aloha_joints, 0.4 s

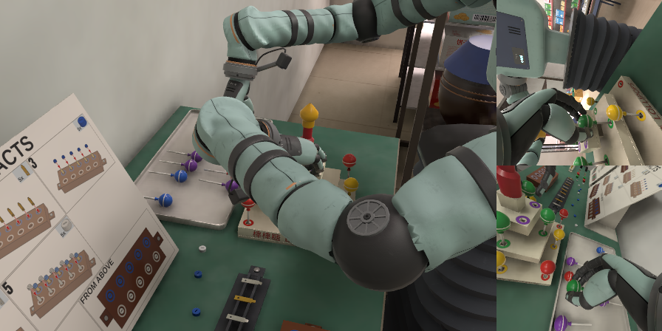R joints 42 45 -37 91 98 -93 17, 473 -192 883, -29 -12 -95, 57 77 -27, 18, tips 13 25 104, 20 55 105, 5 55 105. L joints 57 28 -57 82 148 -100 -94, 369 -19 922, -8 -57 -81, 96 18 -22, 21, tips 12 -22 105, 20 -56 105, 5 -55 105. Torso joints 295. Base. Camera 403 713 1398, 6 -84 -54, -100 -8 2
[0.996, 0.497, -0.997, 1.427, 2.584, -1.743, -1.643, 0.26, 0.012, -0.022, 0.105, 0.020, -0.056, 0.105, 0.005, -0.055, 0.105, 0.740, 0.781, -0.645, 1.593, 1.716, -1.623, 0.290, 0.22, 0.013, 0.025, 0.104, 0.020, 0.055, 0.105, 0.005, 0.055, 0.105, 0.295, 0.000, 0.000, 0.000]

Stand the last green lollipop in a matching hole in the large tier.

[1.007, 0.571, -0.982, 1.653, 2.454, -1.629, -1.521, 0.40, 0.013, -0.016, 0.105, 0.020, -0.062, 0.105, 0.005, -0.061, 0.105, 0.981, 0.735, -0.761, 1.398, 2.141, -1.889, 0.440, 0.04, 0.013, 0.037, 0.101, 0.019, 0.049, 0.103, 0.005, 0.050, 0.103, 0.295, 0.000, 0.000, 0.000]
